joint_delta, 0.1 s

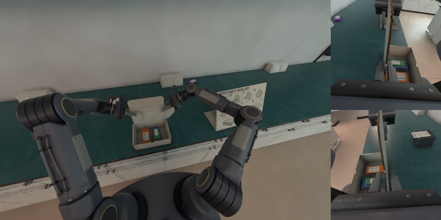R joints 45 66 72 82 -27 63 -72, 539 -99 197, -2 84 -54, 100 1 -3, 21. L joints -7 46 -24 83 58 77 -128, 535 90 193, -2 -87 -50, -100 1 3, 7. Torso joints 579. Base. Camera 51 -16 740, 65 -13 -75, -20 -98 0

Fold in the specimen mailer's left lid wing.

R500500500500500500500507 L500499500503502497501493 B500500500
